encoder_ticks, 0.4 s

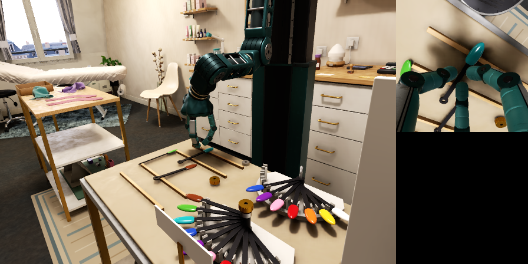R joints -1 2 91 -40 -100 -83, 374 -63 60, -1 0 -100, 18 98 0, 15, tips 0 -16 152, 14 8 152, -13 8 152. Torso joints 818. Base. Camera 942 424 377, -71 -61 -35, -63 77 -6
2036,2068,3088,1597,910,1100,15,0,-16,152,14,8,152,-13,8,152,818,0,0,2048

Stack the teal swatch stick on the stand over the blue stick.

2024,2113,3006,1602,931,1141,15,0,-16,152,13,8,152,-14,8,152,818,0,0,2048
